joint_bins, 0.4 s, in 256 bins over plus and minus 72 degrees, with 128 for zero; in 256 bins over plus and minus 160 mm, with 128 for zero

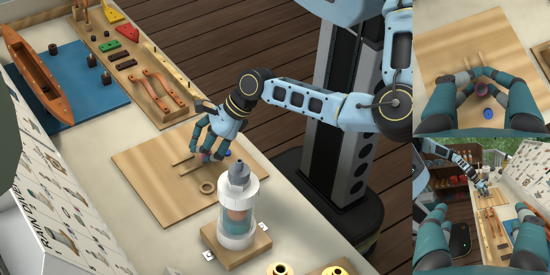R joints -29 56 53 117 -47 93 -148, 335 -316 332, 20 89 -41, 97 -23 -2, 112, tips 19 -66 131, 19 66 131, -19 66 131, -19 -66 131. L joints 51 48 -82 117 -151 60 -36, 472 96 45, 51 -23 -83, -41 -91 0, 0, tips 19 9 127, 19 -3 126, -19 -17 130, -19 17 130. Torso joints 703. Base. Camera 1013 951 1080, -39 -60 -70, -84 55 0

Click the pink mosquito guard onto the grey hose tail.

128 128 128 128 128 128 128 255 128 128 128 128 128 128 128 128 128 128 128 128 139 139 139 140 148 144 129 5 128 129 128 128 127 128 128 126 129 128 129 129 128 128 128 128
